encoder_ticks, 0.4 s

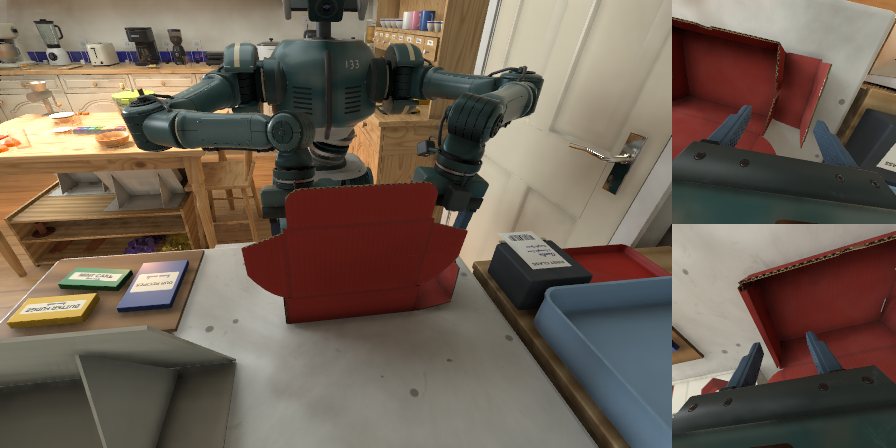R joints 83 27 -82 93 -109 89 -115, 529 -92 97, 25 0 -97, 0 100 0, 61. L joints 92 33 -90 80 -82 86 -133, 537 142 122, -1 -15 -99, 0 99 -15, 87. Torso joints 381. Base. Camera 981 -83 448, -83 10 -54, 12 99 1
2995,2360,1110,3108,809,3056,737,61,3098,2423,1027,2961,1115,3023,540,87,381,0,0,2048

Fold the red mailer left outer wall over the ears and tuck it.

2976,2248,1113,2920,911,3102,663,75,3026,2432,1020,2957,1091,2948,516,101,381,0,0,2048
